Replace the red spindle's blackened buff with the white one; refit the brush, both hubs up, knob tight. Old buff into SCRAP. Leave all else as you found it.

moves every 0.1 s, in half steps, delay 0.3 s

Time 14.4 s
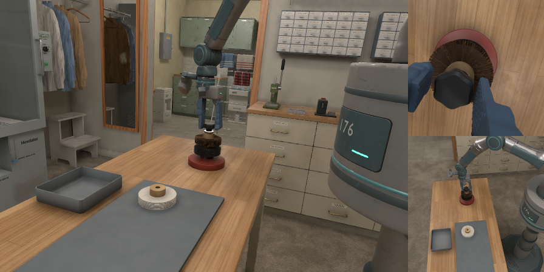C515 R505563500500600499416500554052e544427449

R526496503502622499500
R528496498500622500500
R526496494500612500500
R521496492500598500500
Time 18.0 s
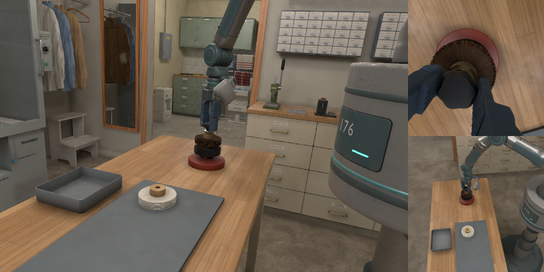C515 R513563493499600499563500423040e546420449

R502492517502388499500
R501492515502402499500
R498492510503432501500
R499492503503468501500
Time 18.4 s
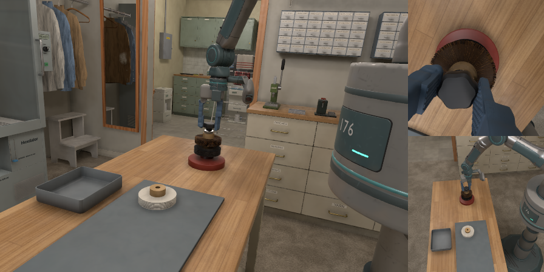C515 R515563496500600499600500497040e548421450

hold
hold
R503496496500500500500
hold
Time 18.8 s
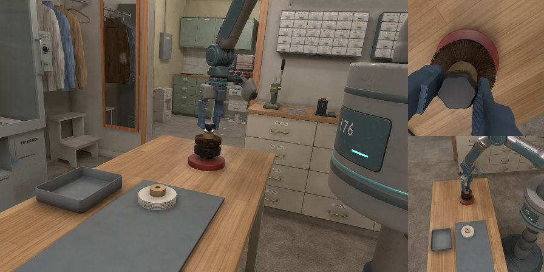C515 R515563498500600500593500536040e548422451

hold
hold
R504496498
hold
hold
hold
R502496499500500500511
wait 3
R503498496
R505498493502524499500
